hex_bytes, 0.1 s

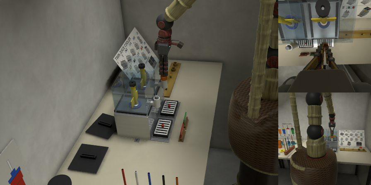R 40 902 1438, -7 100 2, 27 0 96, 4. Base. Camera 1164, -6 58 81, 100 10 0

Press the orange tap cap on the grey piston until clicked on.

800800800800800800FFF800800800
